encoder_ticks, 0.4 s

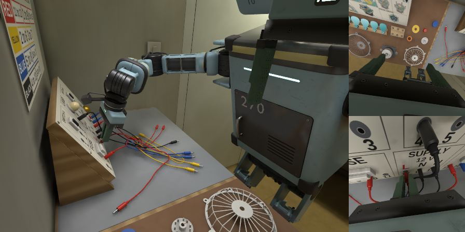R joints 98 48 -86 102 64 -86 48, 542 -280 92, 27 -15 -95, 10 -98 19, 10. L joints 148 47 -98 109 122 -101 63, 396 220 370, 0 0 -100, 0 -100 0, 110. Torso joints 464. Base. Camera 621 320 441, -47 -79 -41, -87 48 7
3164,2594,1072,3210,2778,1070,2595,10,3733,2581,931,3284,3434,901,2765,110,464,0,0,2048

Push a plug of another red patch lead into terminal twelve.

3160,2589,1072,3198,2769,1079,2590,0,3732,2579,931,3281,3433,901,2763,110,464,0,0,2048
